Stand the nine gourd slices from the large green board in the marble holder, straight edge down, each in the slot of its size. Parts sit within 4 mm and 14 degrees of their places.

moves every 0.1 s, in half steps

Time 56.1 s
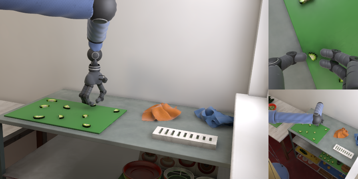C515 R454628630500600500433500426032t500472659i515526660m485527660e466501530

R498514494500530500500t500500499i500499500m500499500
R497512495500524500500t500501500i500498500m500498500
R497510495500518500500t500501499i500498499m500498499
R498508497t500503499i500497499m500497499
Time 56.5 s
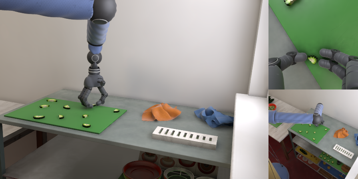C515 R454631630500600500421500438030t500472658i515525660m485525660e466502530

R499508498t500501500i500499500m500499500
Rt500502500i500499500m500499500
Rt500503500i500497500m500497500
Rt500504499
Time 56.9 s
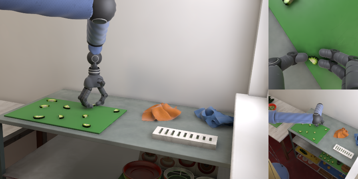C515 R454632630500600500421500438026t500475657i515523659m485524659e465502531

hold
Ri500498500m500497500
R497500495502504499500
R494498494t500503500i500498500m500496500
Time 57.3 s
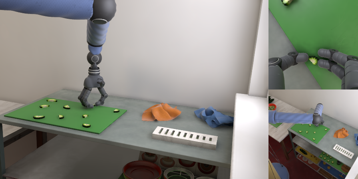C515 R454632629500600500420500440023t500476657i515520658m485523659e466502530

hold
R498498497500502500500t500504499i500498500m500496499
R498498497
Ri500498500
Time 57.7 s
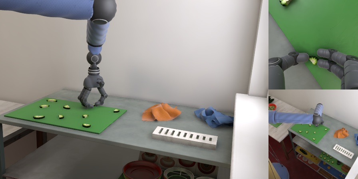C515 R453632629500600500420500441020t500477657i515519658m485522659e466502530

Rm500495499e497508507
hold
hold
Rt500504499i500499500
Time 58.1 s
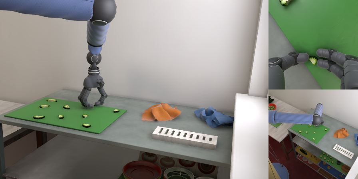C515 R453632629500600500420500440019t500478657i515518658m485521659e466503529

hold
R499496498t500503499
Rt500502500m500496500
Ri500500501
Ri500501501m500497500
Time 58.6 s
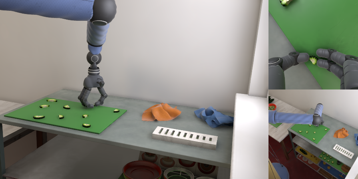C515 R453631629500600500420500440018t500478658i515517659m485521660e466503529

R498494497m500497499
R499490498
R499484498
R497478499
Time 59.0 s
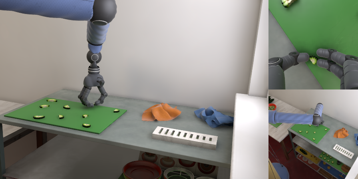C515 R453629629500600500420500440019t500478658i515518659m485521660e466503529

R498484497
R498492497
hold
hold
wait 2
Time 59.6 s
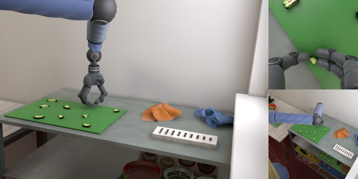C515 R453628629500600500420500440019t500478658i515518659m485521660e466502528

R497496499
hold
hold
hold
R487484484
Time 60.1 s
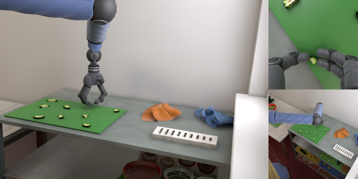C515 R453628629500600500420500440019t500478658i515518659m485521660e466502529

R478470469e506488480
R487462454500496496500e508476471
R505462445496494491500e508474471
R518464439495492489500e507478467
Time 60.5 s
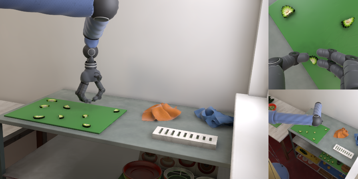C515 R452622621503600500421503439019t500478658i515518659m485521660e468498521

R535468430492490484500e507482462
R552466426490486478500e505480463
R564474426487484475500e504478473
R569478427487482475500e504472476
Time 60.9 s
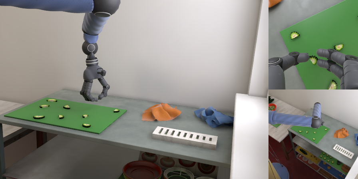C515 R462615606518598495428510431019t500478658i515518659m485521660e469494512

R573482429485482474500e502474482
R575480432484484472500e500472486
R577484431483484473500e500472493
R576486434483482473500e500476493
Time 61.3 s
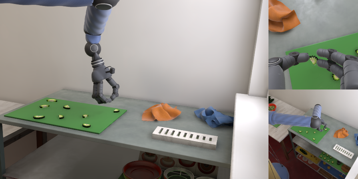C515 R479612592536593489440514421019t500478658i515518659m485521660e470488506

R579488437483484473500e500476496
R580490436483484473500e499478503
R582492435480486473500e498478508
R583494437480486473500e498482508
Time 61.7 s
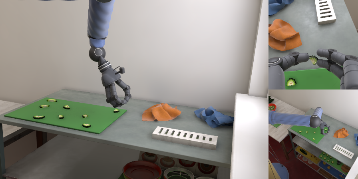C515 R497610579554582483452513413019t500478658i515518659m485521660e470482503

R582494440479486475500e498482508
R584496439479486475500e498482516
R584496439479488475500e498484518
R584498439479488475500e498490523
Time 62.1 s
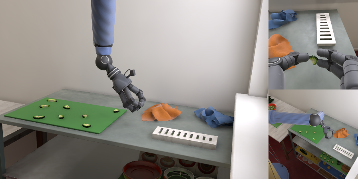C515 R516608566569569478463507408019t500478658i515518659m485521660e470478504

R585498440478488476500e498496527
R585500440478490476500e497496528
R588502441479490478500e498504534
R588502441479492478500e497506535
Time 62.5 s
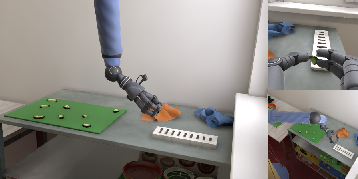C515 R535609553581553474470498405019t500478658i515518659m485521660e469476507

R586504442480492480500e498512544
R588504441480492480500e499522539
R588508441481494481500e498530534
R588510441482494483500e499536543
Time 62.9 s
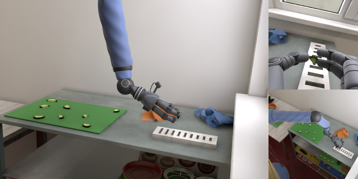C515 R554610541588537471474488404019t500478658i515518659m485521660e469479513

R591514439483496485500e495538555
R586516445484496486500e493546552
R565510460490496492500e503544508
R541504476495498496500e508542461
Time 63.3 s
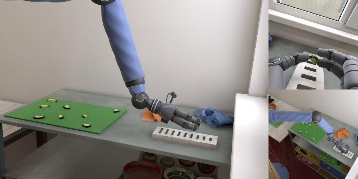C515 R572613531592525470475479405019t500478658i515518659m485521660e468486519

R528504477e511540443
R523508480499498498500e506542446
R525508479e504540447
R525512484e500544448
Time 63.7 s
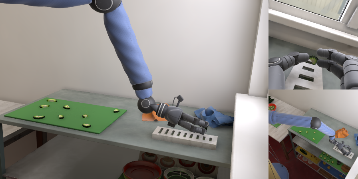C515 R578615526592523470475478406019t500478658i515518659m485521660e470492505

R522510486e499538458
R509504492
hold
hold
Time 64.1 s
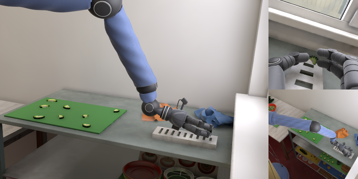C515 R582617524593523470475478406019t500478658i515518659m485521660e470496498

hold
hold
hold
hold
R497496502
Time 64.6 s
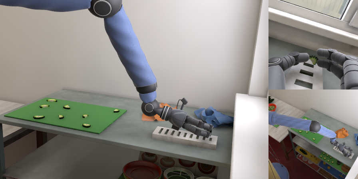C515 R582617524593524471475479405019t500478658i515518659m485521660e470495498

hold
hold
hold
R500502500e498524501
R502510499e500534488
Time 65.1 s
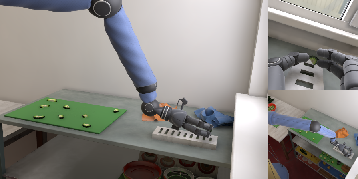C515 R582617525593524470475478406019t500478658i515518659m485521660e470496498

R502514499e499538484
R502512499e499534487
R503508501e500528496
R503504501e500522500
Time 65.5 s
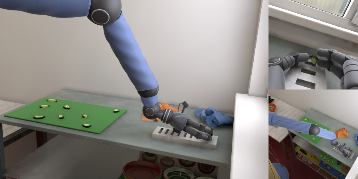C515 R583621524592524470475478406019t500478658i515518659m485521660e470501493

R502500499501498502500e498514501
R501498497e498512501
R497500499e497518507
R496500500e497520509
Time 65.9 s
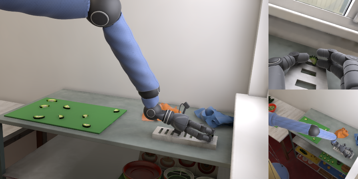C515 R584622524592524471476479405019t500478658i515518659m485521660e470502491

R496500500e497520509
R496500500e496522505
R494500502e496524500
R492498503e496522498
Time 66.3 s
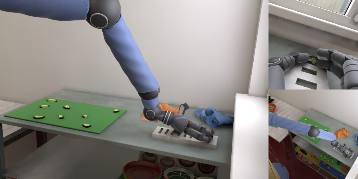C515 R584623524592524471476479405019t500478658i515518659m485521660e470504489

R491498501e495524496
Rt500501500e497520495
Rt500501500m500499500
R496496500t500499500i500501500m500501500
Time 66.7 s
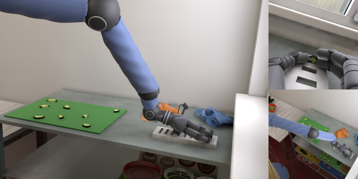C515 R583623524592525471476479405019t500478659i515518659m485521660e469505486

Rt500498499i500503500m500502500
Rm500502500
Rt500498500
Rt500496501i500503500m500504500
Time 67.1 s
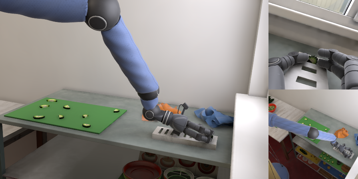C515 R583623524592525471476479405023t500477658i515520659m485523660e469505486

R494494502t500495501
R492492503m500502500
Rt500497500
Rt500499500i500502500
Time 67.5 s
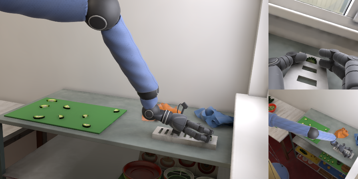C515 R582622525593525471476479405030t500472659i515523659m485526660e469505486

Rt500501500m500499500
hold
R497496499i500501501
R507500496t500501500
R515502493
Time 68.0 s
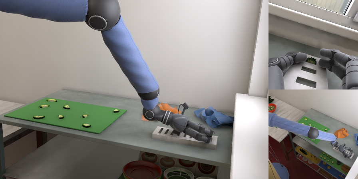C515 R584623524593525471476479405029t500473659i515525660m485525660e469505486

R511500491
R502498489
R497498488
R495498489
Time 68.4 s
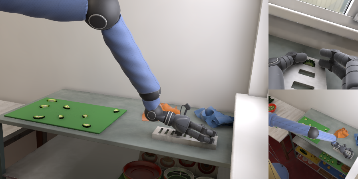C515 R585623522593525471476479405030t500473659i515525660m485525660e469504486

R496498498
R499496506
hold
hold
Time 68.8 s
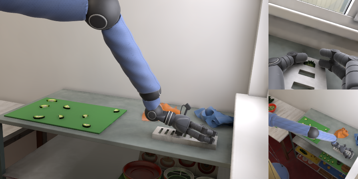C515 R585623523593525471476479405028t500474658i515525660m485525660e470504487

hold
R497490499
R496482500t500495501i500504500m500504500
R484472505500502500500t500490500i500509500m500508500
R470464512502502506500t500492500e500490478
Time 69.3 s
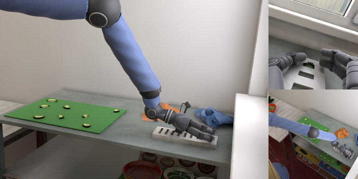C515 R584620523592525471476479405037t500469659i515529660m485528660e470502485

R449460521507502519500e500476455
R434460526514502529500t500499500e493476438
R423464535524506534500e490496426
R420470538534512538500e486520423
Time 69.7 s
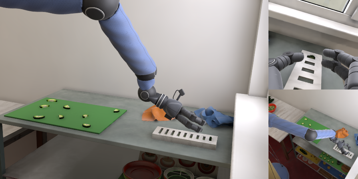C515 R571613529585545473478484404046t500465659i515534660m485533660e468497470

R422478538540516536500e483534440
R425482539542522535500e492516472
R425486539542528535500e501496494
R422486538542532535500e504464517
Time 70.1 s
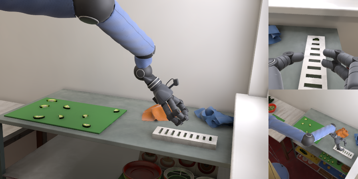C515 R555610537567571479465506406046t500465659i515534660m485533660e466498460

R423490535539536534500e510448527
R425492534535538532500e511444536
R424494537535542532500e508458531
R424494537532544532500e505466526
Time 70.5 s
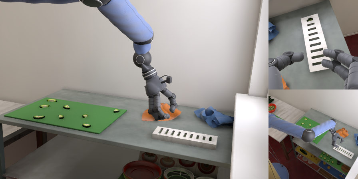C515 R539609544544589486439519423046t500465659i515534660m485533660e467486463

R426496536529546531500e505474526
R423498535526548529500e504488521
R424498537523552528500e504500517
R424500537522552526500e505506518
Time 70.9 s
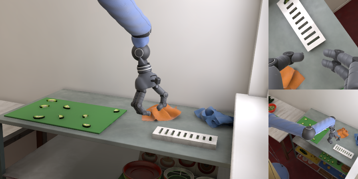C515 R523609552522597493413517453046t500465659i515534660m485533660e467482465

R424500537518554524500e505500523
R420502538514556522500e506496527
R420502538512556518500e505486530
R420504538508556516500e505502523
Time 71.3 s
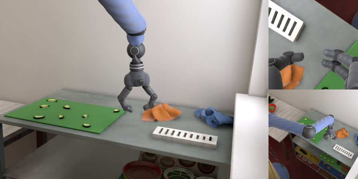C515 R507610559507600498401506492046t500465659i515534660m485533660e467479467

R418504539506558513500e506522520
R417506541505558508500e506508527
R418506539502558503500
R416506540499558503500
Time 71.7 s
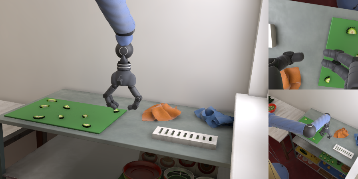C515 R490612567501600500406501534046t500465659i515534660m485533660e468480470

R417506541499558503500
R420508538501558502500
R418510539501558502500e508506545
R418510536498558501500e509500554
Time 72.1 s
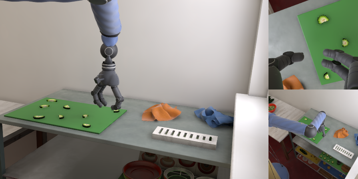C515 R473614575501600500429500570046t500465659i515534660m485533660e469484475

R416512540498558501500e508522549
R418516539501556502500
R423516535501552502500
R426516533500548500500
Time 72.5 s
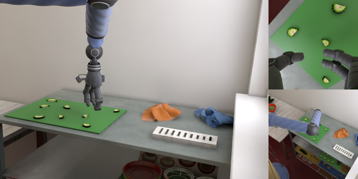C515 R456618583500600500463500593046t500465659i515534660m485533660e470489484

R437518528498540501500
R445518526501530502500e502530539
R463522517500516500500
R474520512500508500500
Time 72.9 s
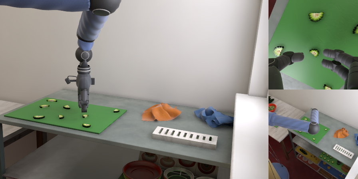C515 R445622588501600500485500599046t500465659i515534660m485533660e470494492

R486512504
R494502502501500502500
hold
R499496498
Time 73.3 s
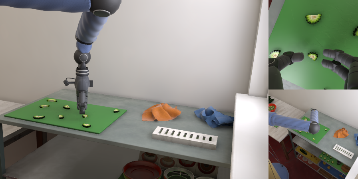C515 R444624589500600500486500599046t500465659i515534660m485533660e470494494

R499498498t500503500i500495500m500495500
R500512500t500504500
R503526501t500503500i500495500
R504530502500502500500t500502499i500499499m500499499e500516514
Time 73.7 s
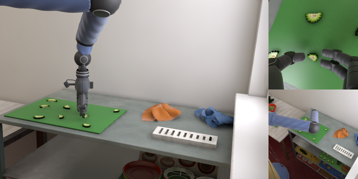C515 R444627589500600500486500599038t500468659i515529660m485529660e470495495

R503524501t500504499i500498499m500498499
R500518500t500501500m500499500
R499512498t500501500i500498500m500498500
Ri500500501m500501501
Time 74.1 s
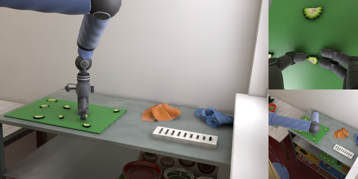C515 R445631589500600500487500599035t500470658i515528659m485527659e470496496

Rt500500501m500501501
Ri500501501
R499504498m500502501
Rt500503501i500498501m500498501
R499502498499498498500t500501500i500499500m500500501
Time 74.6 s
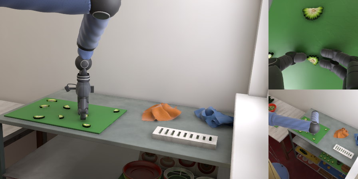C515 R445631589500600500487500599034t500471658i515527659m485527659e470496496

R498500501t500503500i500498500m500498500
R497498499500498500500t500504499i500497499m500497499
R499498498i500497499m500497499
hold
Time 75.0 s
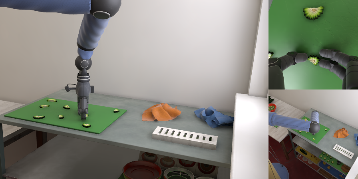C515 R445631589500600500485500599029t500474658i515524659m485526659e470496496

Rt500503499i500498500m500496499
R497496499t500503499
Rt500503499i500498500
Rt500504499m500496499
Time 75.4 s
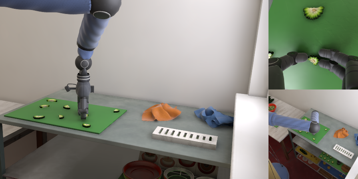C515 R445631589500600500485500599027t500475658i515523659m485525659e470496496

R497498499
Ri500499500m500495499
Ri500499500
hold
